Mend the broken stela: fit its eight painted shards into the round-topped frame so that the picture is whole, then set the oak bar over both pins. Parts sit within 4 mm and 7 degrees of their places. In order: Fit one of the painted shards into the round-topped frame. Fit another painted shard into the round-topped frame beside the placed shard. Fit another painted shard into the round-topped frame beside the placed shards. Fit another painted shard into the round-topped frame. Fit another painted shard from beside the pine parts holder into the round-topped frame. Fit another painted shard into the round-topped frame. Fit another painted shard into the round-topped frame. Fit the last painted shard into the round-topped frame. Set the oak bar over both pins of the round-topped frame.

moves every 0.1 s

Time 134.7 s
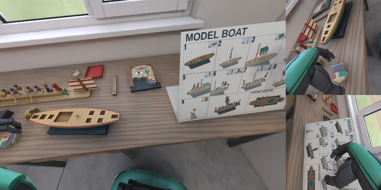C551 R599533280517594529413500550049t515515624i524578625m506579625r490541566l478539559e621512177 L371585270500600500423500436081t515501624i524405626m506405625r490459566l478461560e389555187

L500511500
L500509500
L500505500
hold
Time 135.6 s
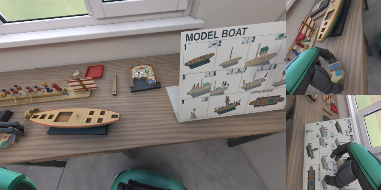C551 R599533280517594529413500550049t515515624i524578625m506579625r490541566l478539559e621512177 L371589270500600500423500436063t515492624i524413626m506415625r490459566l478461560e390556187

Lt500489500i500510500m500512500
Lt500489500i500511500m500512500
Lt499500500i500511499m500504500
Li500499500m500501500
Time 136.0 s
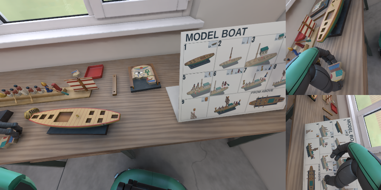C551 R599533280517594529413500550049t515515624i524578625m506579625r490541566l478539559e621512177 L371589270500600500423500436050t515488625i524425625m506421626r490459566l478461560e390556187

Lt500495500i499498500m500502499r500500498l501499498
Lt501488499i499499500m500504499r500500497
Lt501487498i499503499l501500497
Lt501487498i500505499m500509498r500500497l501500497
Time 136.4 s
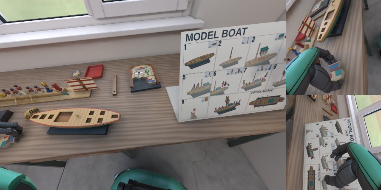C551 R599533280517594529413500550049t515515624i524578625m506579625r490541566l478539559e621512177 L371589270500600500423500436049t516485624i523423625m506420626r490459564l479461558e390556187

Li500505499m500510498r500500497
Lt500489499m500511498r500500497l501500498
Lr500500497l500500498
Lm500510498l500500498
Lm500509498r500499497l500500498
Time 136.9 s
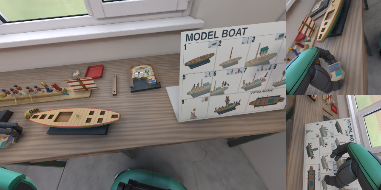C551 R599533280517594529413500550049t515515624i524578625m506579625r490541566l478539559e621512177 L371589270500600500423500436048t516486624i524424625m507421626r490460560l479461554e390556187

L500498500
L500494500i500503500r500499497l500499498
L501487500
L503472500502504503500e497499504
